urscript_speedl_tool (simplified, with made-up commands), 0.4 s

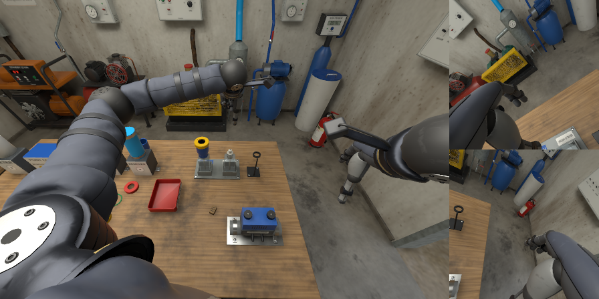R 271 321 222, 0 100 0, 47 0 88, 96, tips 15 -12 123, 21 106 124, 4 106 125, -13 107 122, -28 104 102. L 38 379 547, 0 100 0, 0 0 -100, 70, tips 15 -5 124, 24 -89 125, 6 -90 125, -10 -40 66, -22 -40 59. Base. Camera 668, 0 72 69, 100 0 0

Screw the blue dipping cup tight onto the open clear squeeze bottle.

right: speedl(in_tool([0.000, 0.000, 0.000, 0.00, 0.00, 0.00]), a=5)
right: rq_move(0)
right: set_thumb([0.000, 0.000, 0.000])
right: set_index([0.000, 0.000, 0.000])
right: set_middle([0.000, 0.000, 0.000])
right: set_ring([0.000, 0.000, 0.000])
right: set_little([0.000, 0.000, 0.000])
left: speedl(in_tool([-0.201, -0.047, 0.077, -0.01, 0.01, -0.71]), a=5)
left: rq_move(70)
left: set_thumb([0.000, 0.000, 0.000])
left: set_index([0.000, 0.000, 0.000])
left: set_middle([0.000, 0.000, 0.000])
left: set_ring([0.000, 0.000, 0.000])
left: set_little([0.000, 0.000, 0.000])
set_base([0.000, 0.000, 0.000])
